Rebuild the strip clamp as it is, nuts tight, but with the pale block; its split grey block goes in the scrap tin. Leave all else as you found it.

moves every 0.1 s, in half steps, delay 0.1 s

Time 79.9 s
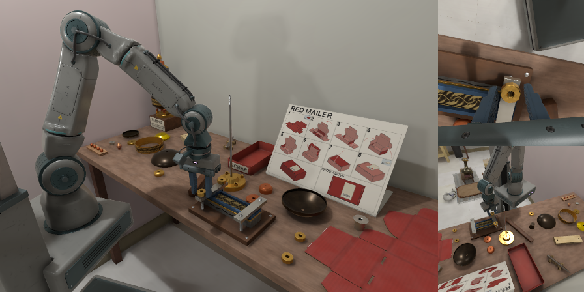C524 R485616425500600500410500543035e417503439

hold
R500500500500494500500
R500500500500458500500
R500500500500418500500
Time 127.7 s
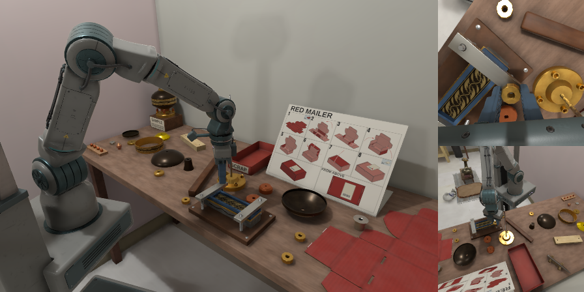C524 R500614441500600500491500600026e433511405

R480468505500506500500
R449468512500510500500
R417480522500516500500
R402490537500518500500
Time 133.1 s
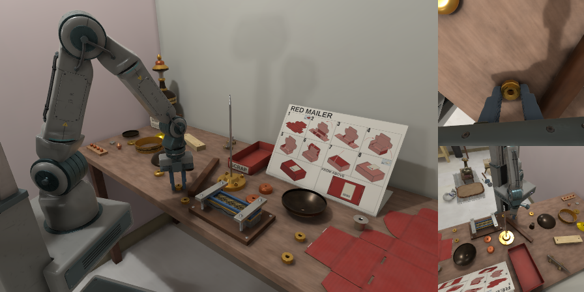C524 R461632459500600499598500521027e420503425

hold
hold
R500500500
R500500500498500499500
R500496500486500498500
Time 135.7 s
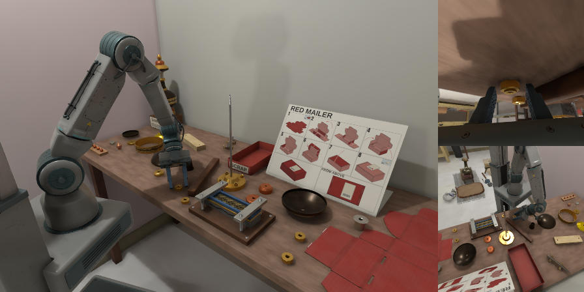C524 R461631458517571431597500524028e432515455

hold
R500500500504500501500
R500494500522500504500
R498488501541500510500
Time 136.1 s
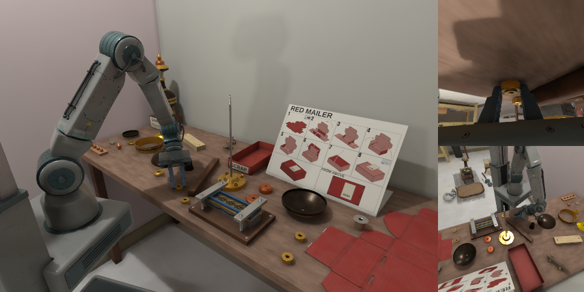C524 R461631458517571432597500524026e432515455

R498482499552500513500
R498484501556500514500
R499488502554500513500
R499490502554500513500
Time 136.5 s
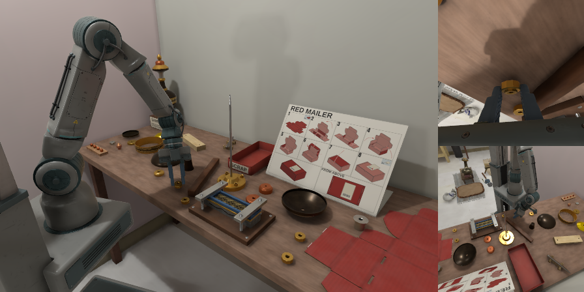C524 R461628459510590458597500524026e422506440

R499492504554500513500
R499494502552500513500
R499496502535500508500
R500498500517500505500
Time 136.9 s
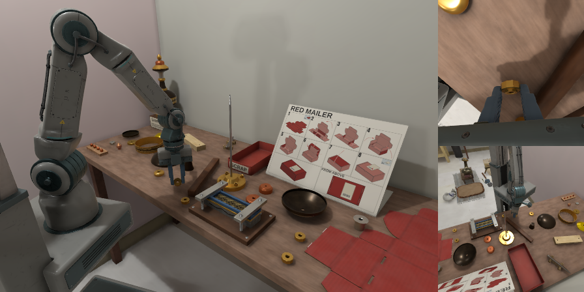C524 R461626459500600497597500524026e414501428

R497502503527500508500e506502464
R497504503549500512500
R500502500562500516500e523512426
R501504502563500514500
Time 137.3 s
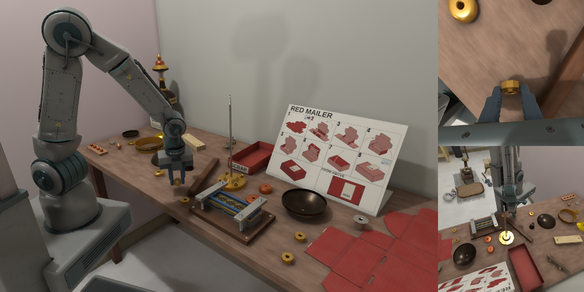C524 R461627459494598521597500524026e415501420

R501508504561500513500
R499512502559500513500e562552383
R499514502556500514500e565570373
R499514504543500510500e550564398
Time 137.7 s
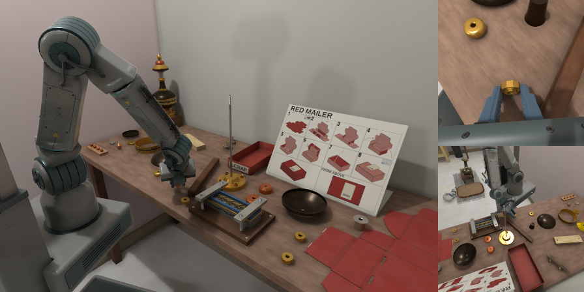C524 R461628459485580558597500524026e425508400

R500510500522500504500e527538443
R499504502
R499502502498500499515
R500502500500500500500
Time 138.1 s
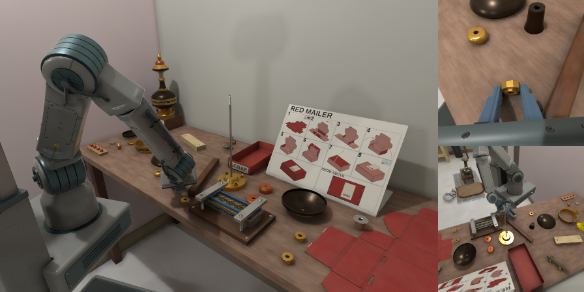C524 R461630460483571569597500524029e432517387

hold
R500496500498500499500
R500486500492500498500
R500474500488500497500
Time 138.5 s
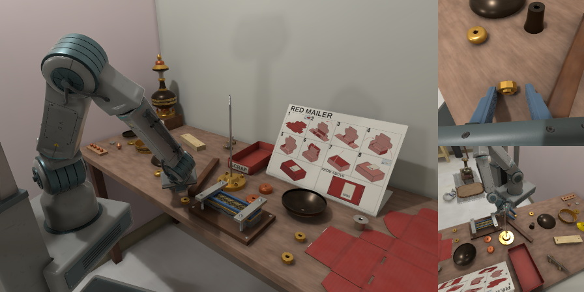C524 R461630460483571569597500524041e432517387

R498466499486500498515
R501470498482518499500
R504480495473546499500
R503488490469566500500
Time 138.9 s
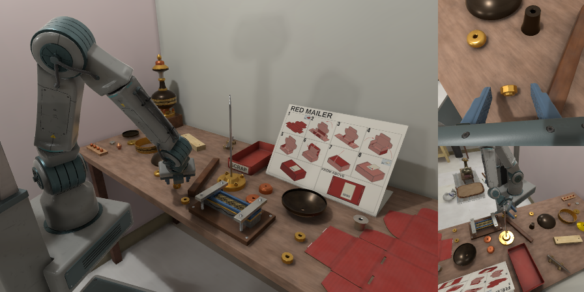C524 R461624460486577562598501521056e423508397

R503492488466574501500
R503494488467572505500
R503494490471566508500
R503494490474560511500
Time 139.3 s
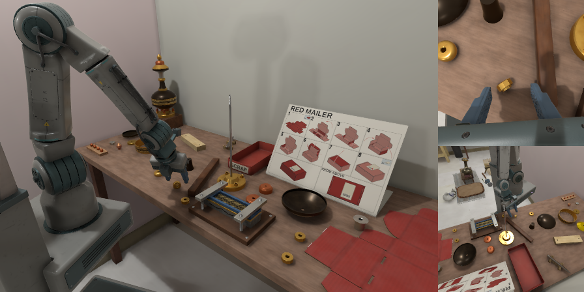C524 R462622457512589543596500473056e406499415

R502496492478556512500
R501498496482552513500
R501500498484552514500e500500521
R501500498482558518500
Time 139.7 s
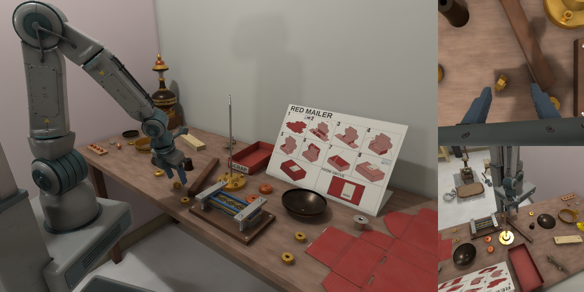C524 R462621456518596523578500438056e399497423

R500500500481564524500
R499502498482570528500
R499502498485572529500
R498500499490552520500
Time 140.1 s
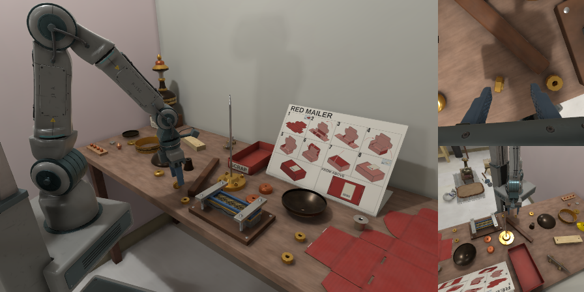C524 R462622456506600503541501409056e404498426

R500500500495524509500
hold
hold
hold
R495512505500502500500
